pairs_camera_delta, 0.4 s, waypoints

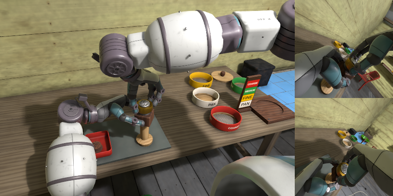R -11 21 714, -1 82 58, 73 -39 56, 54, tips 22 19 154, 30 94 155, 6 94 154. L -16 65 747, 92 39 -9, -30 54 -79, 52, tips 22 -21 153, 30 -93 154, 6 -94 154. Base. Camera 622, 1 -82 -58

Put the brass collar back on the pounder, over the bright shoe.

R: position x=+0 y=+1 z=-3 rotation rx=+0.9 ry=-42.4 rz=-30.0 grip=+11 thumb thumb_x=+0 thumb_y=-4 thumb_z=+0 index index_x=+0 index_y=+6 index_z=-1 middle middle_x=+0 middle_y=+7 middle_z=+0 | L: position x=+1 y=-1 z=+0 rotation rx=+0.0 ry=+0.0 rz=+0.1 grip=-15 thumb thumb_x=+3 thumb_y=-32 thumb_z=-7 index index_x=+0 index_y=+20 index_z=-5 middle middle_x=+1 middle_y=+12 middle_z=-3 | base forward=+0 left=+0 turn_left=+0.0
